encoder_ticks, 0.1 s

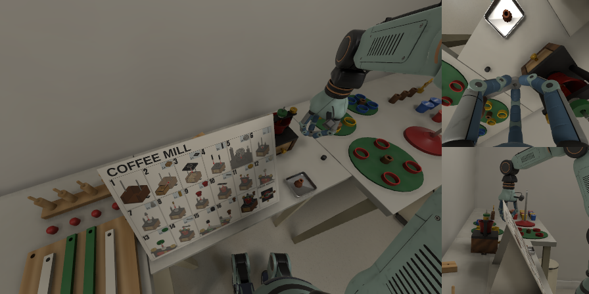R joints 13 7 97 2 66 -51, 429 -94 151, 0 0 -100, 80 60 0, 16, tips 0 -16 146, 13 8 146, -14 8 146. Torso joints 195. Camera 52 209 557, 61 0 -79, -1 -100 0
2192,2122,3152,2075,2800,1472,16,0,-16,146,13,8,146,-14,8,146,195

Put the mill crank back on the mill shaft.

2149,2136,3060,2068,2878,1466,1,0,-2,139,-5,-3,135,4,-2,135,195
